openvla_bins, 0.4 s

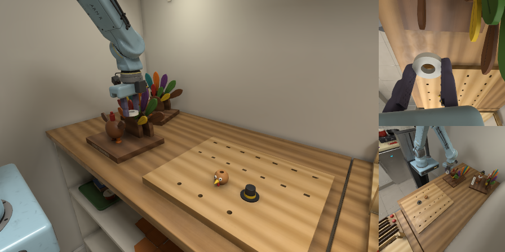R -177 -56 672, 2 93 37, 46 -34 82, 38. Base. Camera 363, -1 -93 -38

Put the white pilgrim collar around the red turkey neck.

71 109 167 128 128 128 0 128 128 128
